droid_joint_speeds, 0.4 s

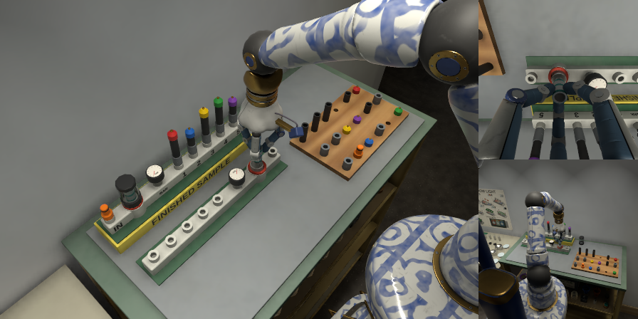R joints -30 31 -22 97 14 55 -63, 528 113 111, 1 1 -100, 41 91 1, 14, tips 0 -14 146, 14 8 146, -13 8 146. Torso joints 525. Base. Camera 123 524 770, 48 -42 -77, -66 -75 -1

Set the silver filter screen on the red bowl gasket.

[0.02, 0.04, 0.02, 0.02, 0.02, -0.06, -0.02, 1.00, 0.000, 0.000, 0.000, 0.000, 0.000, 0.000, 0.000, 0.000, 0.000, 0.000, 0.000, 0.000, 0.000]
